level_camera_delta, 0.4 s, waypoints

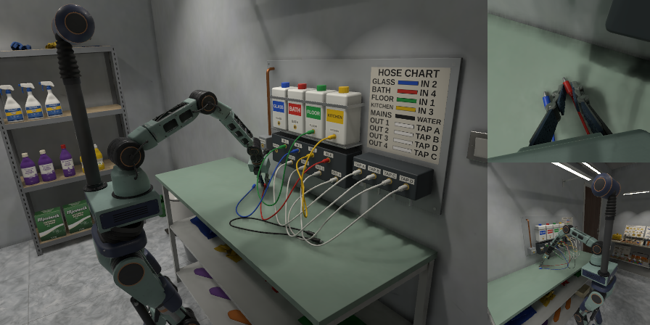R 69 673 1648, 17 86 48, 93 1 -36, 16. Base. Camera 700, -2 32 95, 100 6 0

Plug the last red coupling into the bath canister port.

R500509500499499501508 B500500500
